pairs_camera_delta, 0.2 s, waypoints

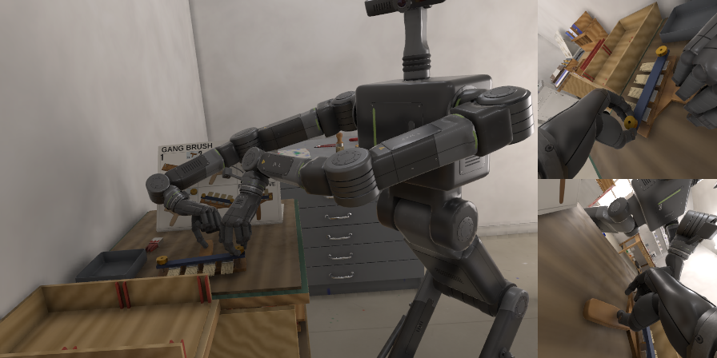R -156 173 1096, 32 93 -17, 90 -36 -25, 20, tips 14 22 123, 15 71 125, 6 43 74, -10 40 66, -22 39 60. L -77 174 995, 10 96 25, 58 -26 77, 18, tips 15 -29 124, 24 -63 125, 6 -61 125, -10 -40 63, -21 -39 58. Base. Camera 473, -10 -96 -25

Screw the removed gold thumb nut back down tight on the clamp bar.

R: position x=+1 y=+5 z=+2 rotation rx=+0.4 ry=+0.2 rz=-0.3 grip=+14 thumb thumb_x=+3 thumb_y=-15 thumb_z=+2 index index_x=+0 index_y=+0 index_z=+0 middle middle_x=+0 middle_y=+0 middle_z=+0 ring ring_x=+0 ring_y=+0 ring_z=+0 little little_x=+0 little_y=+0 little_z=+0 | L: position x=-1 y=+0 z=+0 rotation rx=+0.9 ry=+9.2 rz=+2.3 grip=-15 thumb thumb_x=+2 thumb_y=-16 thumb_z=-5 index index_x=-1 index_y=+7 index_z=-2 middle middle_x=+0 middle_y=+7 middle_z=-3 ring ring_x=+0 ring_y=+0 ring_z=-2 little little_x=+1 little_y=+0 little_z=-2 | base forward=+0 left=+0 turn_left=+0.0
